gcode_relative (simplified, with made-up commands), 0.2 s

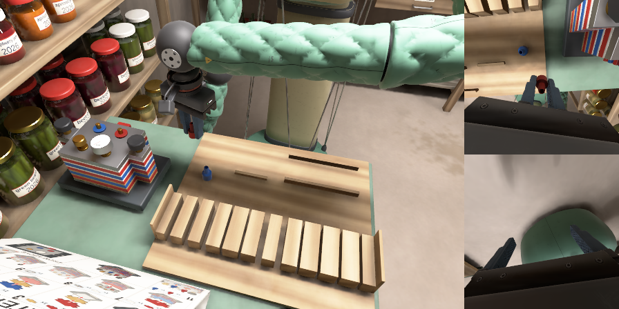R 267 -297 198, -36 34 -87, -87 -46 18, 110. L 668 -121 952, -1 1 -100, -19 -98 0, 22. Base. Camera 1115 158 1441, -62 -25 -74, -37 93 -1

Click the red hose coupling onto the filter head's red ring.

T2 G91 G1 X26.3 Y-44.6 Z20.4 A0.0 B0.0 C0.0 S0.0
